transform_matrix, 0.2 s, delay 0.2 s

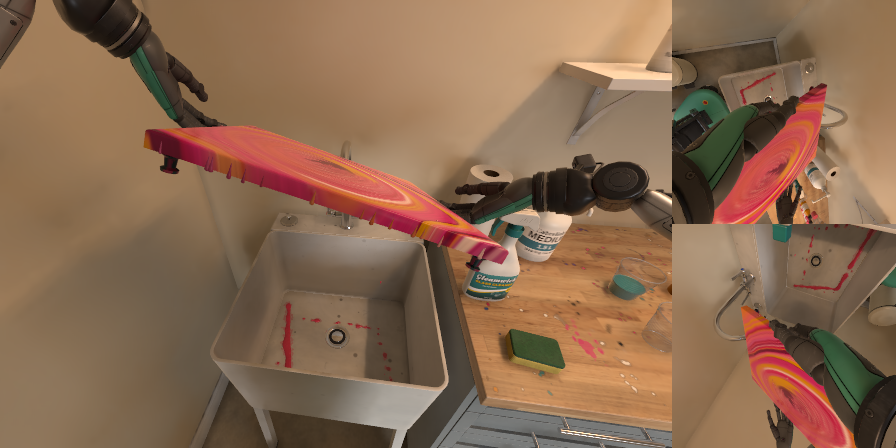R 537 -198 422, 57 78 23, 11 21 -97, 15, tips 69 88 87, 30 114 118, 5 122 125, -19 114 119, -43 98 103. L 559 162 548, 46 -82 -33, -14 -44 89, 16, tips 69 -87 87, 30 -114 118, 5 -122 125, -19 -115 119, -42 -98 103. Base. Head 0 38. Camera 88 0 665, 79 0 -62, 0 -100 0
right matrix: 0.811 0.112 0.575 0.537 -0.585 0.208 0.784 -0.198 -0.032 -0.972 0.234 0.422; gripper: 0.015; thumb: 0.069 0.088 0.087; index: 0.030 0.114 0.118; middle: 0.005 0.122 0.125; ring: -0.019 0.114 0.119; little: -0.043 0.098 0.103
left matrix: 0.875 -0.137 0.464 0.559 0.367 -0.436 -0.822 0.162 0.315 0.889 -0.331 0.548; gripper: 0.016; thumb: 0.069 -0.087 0.087; index: 0.030 -0.114 0.118; middle: 0.005 -0.122 0.125; ring: -0.019 -0.115 0.119; little: -0.042 -0.098 0.103
base: 0.000 0.000 0.000
head: -0.001 0.663

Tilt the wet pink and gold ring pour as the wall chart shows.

right matrix: 0.790 0.303 0.533 0.552 -0.564 0.017 0.826 -0.199 0.241 -0.953 0.184 0.464; gripper: 0.014; index: 0.029 0.114 0.118; middle: 0.006 0.120 0.125; little: -0.043 0.096 0.103
left matrix: 0.807 -0.312 0.502 0.556 0.441 -0.247 -0.863 0.179 0.393 0.917 -0.061 0.516; gripper: 0.014; middle: 0.006 -0.119 0.126; little: -0.043 -0.097 0.103
